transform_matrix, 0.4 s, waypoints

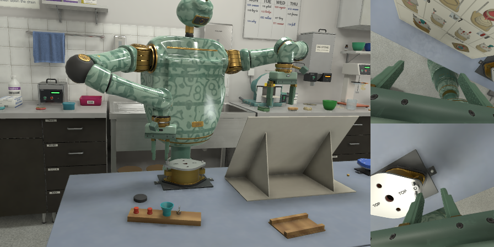R 278 -239 93, 0 0 -100, -48 -88 0, 35. L 383 239 296, 0 0 -100, 0 -100 0, 110. Base. Camera 1243 -685 443, -85 48 -20, 48 87 4
right matrix: 0.878 -0.479 0.001 0.278 -0.479 -0.878 -0.002 -0.239 0.002 0.001 -1.000 0.093; gripper: 0.035
left matrix: 1.000 0.001 0.000 0.383 0.001 -1.000 0.000 0.239 0.000 0.000 -1.000 0.296; gripper: 0.110
base: 0.000 0.000 0.000

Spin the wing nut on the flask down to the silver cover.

right matrix: 0.959 -0.284 0.002 0.314 -0.284 -0.959 0.001 -0.230 0.001 -0.001 -1.000 0.093
left matrix: 1.000 0.001 0.000 0.383 0.001 -1.000 0.000 0.240 0.000 0.000 -1.000 0.296
base: 0.000 0.000 -0.001
